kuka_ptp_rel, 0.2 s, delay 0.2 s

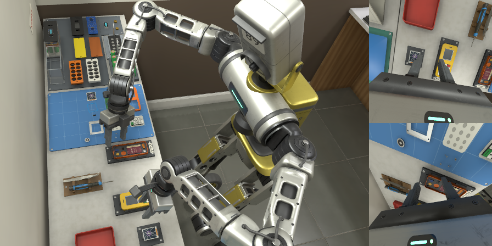R joints 97 44 -109 107 -90 56 -55, 458 -121 49, 16 28 -94, -87 -41 -27, 54. L joints 101 49 -104 122 -106 74 -109, 438 164 94, 34 -3 -94, -8 -100 0, 40. Torso joints 349. Base. Camera 572 534 1006, -30 -54 -78, -93 34 12

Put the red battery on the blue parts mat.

R: PTP_REL {A1 -3.76, A2 3.72, A3 2.19, A4 2.09, A5 6.02, A6 -4.93, A7 3.77}
